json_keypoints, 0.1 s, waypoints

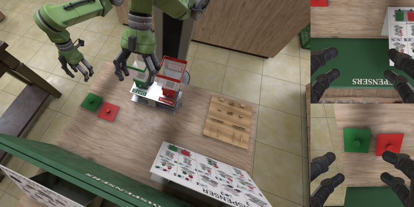R 551 -273 1007, 19 1 -98, -1 100 0, 67, tips 19 -46 147, 18 37 147, -18 37 147, -18 -37 147. L 584 60 1184, 48 0 -88, 2 100 0, 70, tips 19 43 146, 18 -43 146, -18 -43 147, -18 43 147. Base. Camera 803 220 1575, -37 -17 -91, -35 94 -4
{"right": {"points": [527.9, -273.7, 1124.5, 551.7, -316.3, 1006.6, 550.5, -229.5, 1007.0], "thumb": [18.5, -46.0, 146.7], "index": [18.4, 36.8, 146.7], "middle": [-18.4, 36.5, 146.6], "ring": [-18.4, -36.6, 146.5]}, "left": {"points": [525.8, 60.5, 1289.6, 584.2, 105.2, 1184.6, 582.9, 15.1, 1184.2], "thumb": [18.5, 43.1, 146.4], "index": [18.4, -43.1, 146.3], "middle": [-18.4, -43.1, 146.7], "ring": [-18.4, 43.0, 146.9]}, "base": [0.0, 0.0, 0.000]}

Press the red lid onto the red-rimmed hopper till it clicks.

{"right": {"points": [549.2, -225.6, 1070.5, 574.5, -257.4, 952.9, 573.7, -191.4, 953.4], "thumb": [18.5, -32.0, 146.7], "index": [18.4, 28.3, 146.7], "middle": [-18.4, 28.0, 146.6], "ring": [-18.4, -28.2, 146.6]}, "left": {"points": [525.3, 60.5, 1288.8, 585.0, 104.9, 1184.3, 583.1, 14.9, 1183.8], "thumb": [18.5, 44.8, 146.3], "index": [18.4, -43.5, 146.4], "middle": [-18.4, -43.6, 146.9], "ring": [-18.4, 44.0, 147.0]}, "base": [-0.5, 0.6, 0.000]}
